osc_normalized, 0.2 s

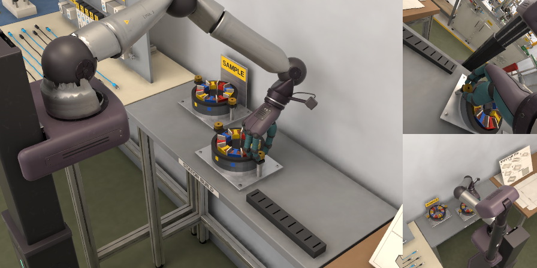R 492 -148 940, 0 0 -100, -100 -2 0, 18, tips 15 30 124, 24 63 125, 6 63 126, -10 43 56, -22 42 51. Base. Camera -268 -969 1806, 46 67 -58, 81 -58 -2

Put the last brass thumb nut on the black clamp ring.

[-0.004, -0.001, -0.003, 0.004, -0.004, -0.576, 0.94, 0.000, 0.000, 0.000, 0.000, -0.007, 0.001, 0.000, 0.000, 0.000, 0.000, 0.000, 0.000, 0.000, 0.000, 0.000, 0.000, 0.000, 0.000]
